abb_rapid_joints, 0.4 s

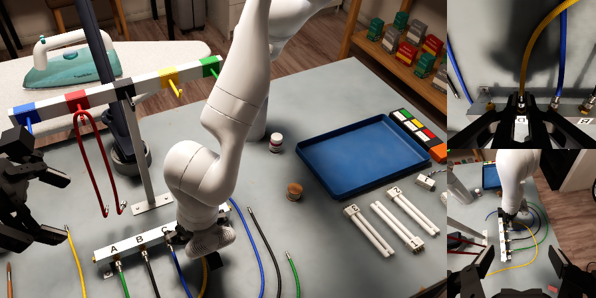R joints -8 -9 3 123 -45 68 101, 338 -177 344, 20 63 -75, 95 -31 -1, 85. L joints 24 45 -30 102 15 50 -53, 315 26 57, -25 4 -97, -11 -99 -2, 12. Camera 713 -136 779, -59 34 -73, 51 86 -1
T_ROB_R: MoveAbsJ [-7.5,-9.3,3.2,123.0,-44.6,68.0,100.8], vmax, fine, tool0;
T_ROB_R: g_MoveTo 85.3;
T_ROB_L: MoveAbsJ [24.0,44.8,-30.3,102.2,15.0,50.4,-53.4], vmax, fine, tool0;
T_ROB_L: g_MoveTo 11.8;

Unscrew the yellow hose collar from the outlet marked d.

T_ROB_R: MoveAbsJ [-7.6,-9.3,3.2,123.0,-44.7,68.0,100.9], vmax, fine, tool0;
T_ROB_R: g_MoveTo 85.4;
T_ROB_L: MoveAbsJ [37.2,49.2,-23.3,90.9,17.7,66.2,-62.8], vmax, fine, tool0;
T_ROB_L: g_MoveTo 22.0;
